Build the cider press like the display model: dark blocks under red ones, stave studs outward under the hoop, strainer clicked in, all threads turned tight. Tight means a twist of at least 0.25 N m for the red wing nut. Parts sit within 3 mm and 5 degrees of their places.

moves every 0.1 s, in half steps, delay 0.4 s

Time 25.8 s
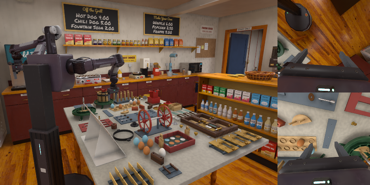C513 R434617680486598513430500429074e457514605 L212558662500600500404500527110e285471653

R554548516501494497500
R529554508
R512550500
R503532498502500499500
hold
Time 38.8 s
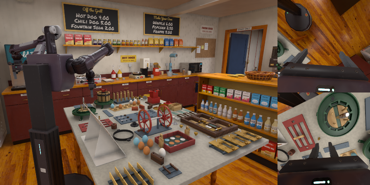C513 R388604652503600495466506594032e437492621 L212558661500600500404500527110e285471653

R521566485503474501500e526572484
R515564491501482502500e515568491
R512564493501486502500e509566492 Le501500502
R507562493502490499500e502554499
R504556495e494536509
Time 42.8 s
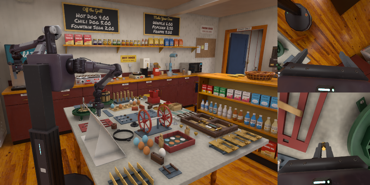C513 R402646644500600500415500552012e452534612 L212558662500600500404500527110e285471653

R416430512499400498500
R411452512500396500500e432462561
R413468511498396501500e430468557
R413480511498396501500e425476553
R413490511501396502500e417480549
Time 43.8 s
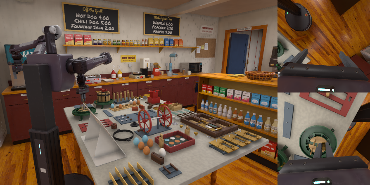C513 R363612650500600500451500413012e429510633 L212558662500600500404500527110e285471653

R454564505501440502500
R473568502501462502500
R486566499501478502500
R494556499
R499542498502498499500
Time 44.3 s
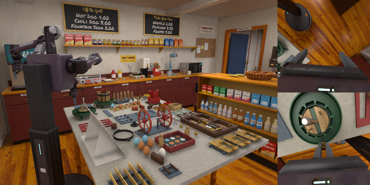C513 R341622654500600500536499407012e404511642 L212559662500600500404500527110e285471653

R501522497e493524500
R501506497
hold
hold
hold
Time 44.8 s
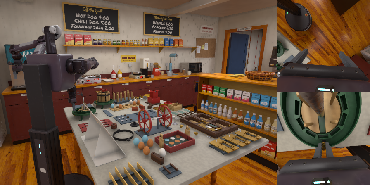C513 R338638654500600500549500413012e395521643 L212558662500600500404500527110e286471653

hold
R503506498
R505512497e504522500
R503512498e511528498
R503510498e506526499
R502510496e508520498
R501510497e503520498
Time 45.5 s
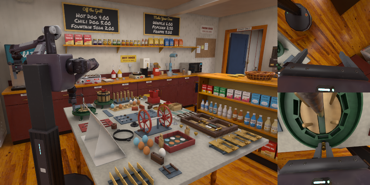C513 R338639654500600500549500413012e395523643 L212558662500600500404500527110e286471653

R501512497e505522497
R501518497e501522497
R501524497e496520498
R502530496e498524497
R501530497e498520497
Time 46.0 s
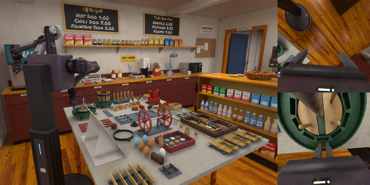C513 R339642654500600500549500413012e398529643 L212558662500600500404500527110e286471653

hold
hold
R501520497
R501512497
R501504497
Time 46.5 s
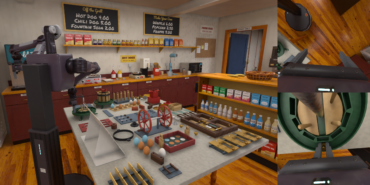C513 R339642655500600500549500413012e398531643 L212558661500600500404500527110e285471654

R501496497
hold
R501494497
hold
hold
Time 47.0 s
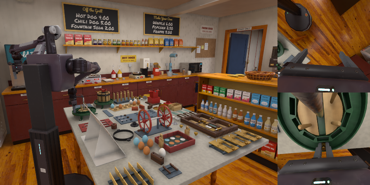C513 R339642655500600500549500413012e399531643 L212559662500600500404500527110e285471653

R501494497500500500510
R501494497500498500509
hold
R501494497500500500500
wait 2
R502498496
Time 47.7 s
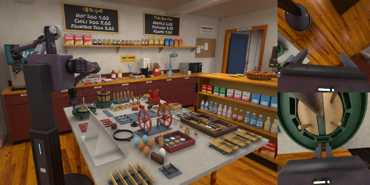C513 R339642655500600500549500413012e399531643 L212558662500600500404500527110e285471653

R503484498
R502464499
R501440497
R501426494
R502422496
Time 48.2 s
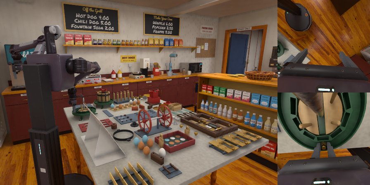C513 R338641654500600500549500413021e399530643 L212558662500600500404500527110e286471653

R501430497
R502446499
R502464499
R501482497
hold
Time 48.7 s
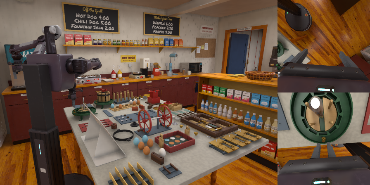C513 R339625654500600500549500413021e403521643 L212558662500600500404500527110e286471653

hold
hold
hold
hold
R503500498
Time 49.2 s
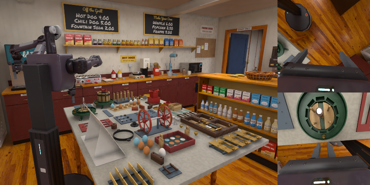C513 R338617654500600500549500413021e404516642 L212558662500600500404500527110e286471653

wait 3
B499496496
B496485485
B492471471
B487458458
B485450450
B484447447
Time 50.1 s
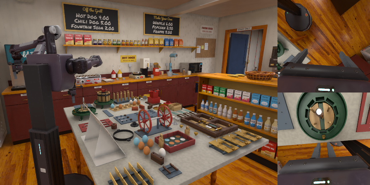C513 R339617654500600500549500413021e405516642 L212559662500600500404501527110e286471653

B485449450
B487457457
B491469469
B495484483
hold
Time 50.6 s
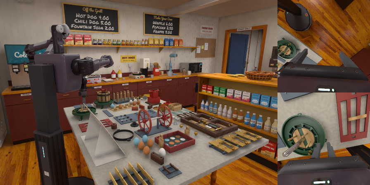C513 R375617638499600500534500406021e437516616 L251557666500600500409500542110e322470646

hold
hold
hold
hold
hold
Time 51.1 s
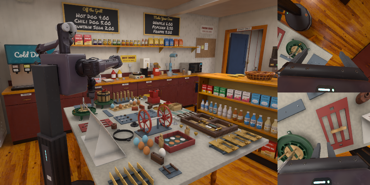C513 R394617625500600500525500403021e453516597 L273558665500600500414500551110e341471639

hold
hold
hold
hold
R525498491500506500531
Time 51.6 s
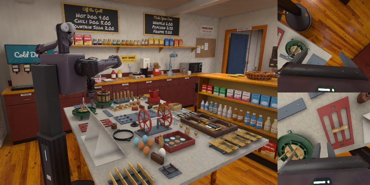C513 R393617626500600500525500403021e453516597 L273558666500600500414500551110e341471639

R555498483500512500500
R582498477500518500500
R604500474500524500500 L504496495
R615500474500528500500
R619498471500530500500
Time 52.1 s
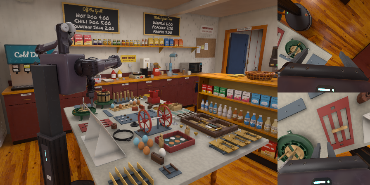C513 R394617626500600500523500403021e454516597 L272559667500600499414501551110e341471639

R620498470500530500500
R620500470500530500500
R622500469500528500500
R622498469500528500500
R622498469499530498500e538494420
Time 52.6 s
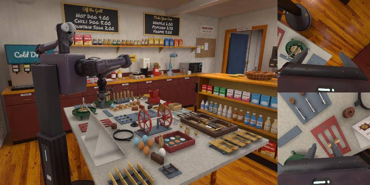C513 R422617620500600500500500400052e476514581 L273558666500600500414500551110e341471639

R620500470501530497500e527494429
R617508472502528499500
R608520473500526500500
R593536476499522498500
R576550482499518498500
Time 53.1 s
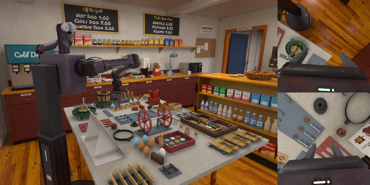C513 R456617612500600500472500404052e491513557 L272558666500600500414500551110e341471639

R557562486500514500500
R539566490502510499500
R522566494
R511562495500502500500e495540515
R504552495500502500500e496540512
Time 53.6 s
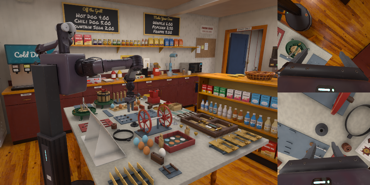C513 R484625605500600500451499413052e496517543 L273558666500600500414500551110e341471639

R501542497e494528518
R499522498
R499506498
hold
hold
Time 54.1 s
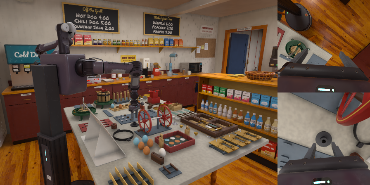C513 R490642604500600499446499416052e495526546 L272558666500600500414500551110e341471639

hold
R499498498
hold
R497498499
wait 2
R499498498
hold
